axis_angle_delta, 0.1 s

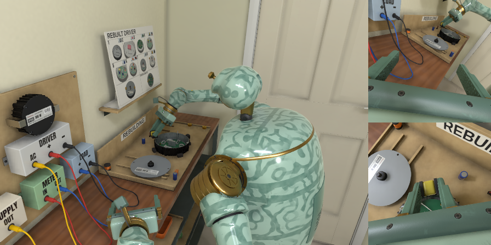R 614 -172 107, 33 52 -79, 85 -52 1, 30. L 329 300 147, 63 -75 -19, -75 -65 10, 110. Base. Camera -96 767 677, 46 -79 -40, -86 -51 3

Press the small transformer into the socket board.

right position: -1.9 -1.0 -0.2; rotation: 0.01 0.04 1.00 15.6; gripper: 1.7
base: 0.0 0.0 0.0
